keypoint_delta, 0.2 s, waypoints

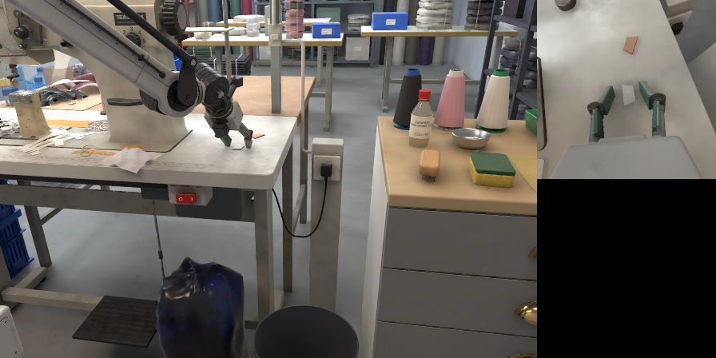R -91 397 1139, 20 76 62, 95 0 -30, 48. Base. Camera 1173, -1 41 91, 100 2 0

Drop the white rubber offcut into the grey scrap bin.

R500502500510500497491500503
